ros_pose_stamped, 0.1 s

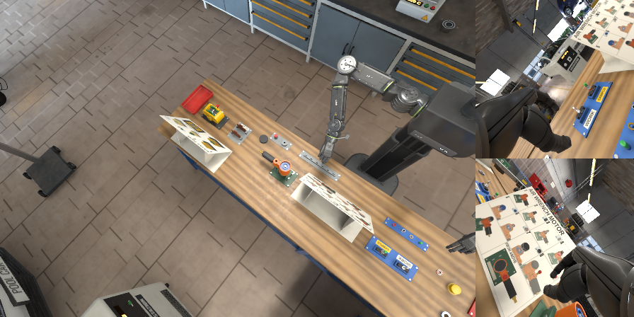R 413 -342 215, 34 0 -94, 87 38 31, 6, tips 12 26 105, 13 53 105, 5 36 62, -9 34 56, -18 33 50. L 413 347 216, 34 0 -94, -87 37 -32, 45, tips 13 -10 105, 20 -68 106, 5 -68 105, -8 -34 55, -18 -32 50. Base. Camera 984 -279 1548, -20 -31 -93, -64 76 -12
right_pose: {position: {x: 0.4130, y: -0.3423, z: 0.2145}, orientation: {x: 0.550, y: 0.817, z: 0.096, w: 0.143}}
right_gripper: {position: 0.0062}
right_thumb: {thumb_x: 0.0124, thumb_y: 0.0258, thumb_z: 0.1048}
right_index: {index_x: 0.0129, index_y: 0.0531, index_z: 0.1053}
right_middle: {middle_x: 0.0054, middle_y: 0.0361, middle_z: 0.0623}
right_ring: {ring_x: -0.0086, ring_y: 0.0336, ring_z: 0.0555}
right_little: {little_x: -0.0179, little_y: 0.0330, little_z: 0.0503}
left_pose: {position: {x: 0.4130, y: 0.3474, z: 0.2162}, orientation: {x: -0.552, y: 0.816, z: -0.097, w: 0.142}}
left_gripper: {position: 0.0451}
left_thumb: {thumb_x: 0.0131, thumb_y: -0.0102, thumb_z: 0.1049}
left_index: {index_x: 0.0202, index_y: -0.0678, index_z: 0.1055}
left_middle: {middle_x: 0.0053, middle_y: -0.0680, middle_z: 0.1050}
left_ring: {ring_x: -0.0085, ring_y: -0.0343, ring_z: 0.0553}
left_little: {little_x: -0.0181, little_y: -0.0324, little_z: 0.0498}
base: {forward: 0.0000, left: 0.0000, turn_left: 0.000}

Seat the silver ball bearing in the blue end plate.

right_pose: {position: {x: 0.4128, y: -0.3435, z: 0.2141}, orientation: {x: 0.550, y: 0.817, z: 0.097, w: 0.142}}
right_thumb: {thumb_x: 0.0123, thumb_y: 0.0259, thumb_z: 0.1048}
right_index: {index_x: 0.0136, index_y: 0.0538, index_z: 0.1051}
right_middle: {middle_x: 0.0054, middle_y: 0.0361, middle_z: 0.0625}
right_ring: {ring_x: -0.0087, ring_y: 0.0336, ring_z: 0.0556}
right_little: {little_x: -0.0177, little_y: 0.0330, little_z: 0.0503}
left_pose: {position: {x: 0.4129, y: 0.3462, z: 0.2165}, orientation: {x: -0.552, y: 0.816, z: -0.096, w: 0.142}}
left_gripper: {position: 0.0455}
left_thumb: {thumb_x: 0.0132, thumb_y: -0.0094, thumb_z: 0.1048}
left_index: {index_x: 0.0202, index_y: -0.0679, index_z: 0.1055}
left_middle: {middle_x: 0.0053, middle_y: -0.0680, middle_z: 0.1057}
left_ring: {ring_x: -0.0085, ring_y: -0.0343, ring_z: 0.0555}
left_little: {little_x: -0.0176, little_y: -0.0324, little_z: 0.0492}
base: {forward: 0.0008, left: 0.0226, turn_left: 0.000}
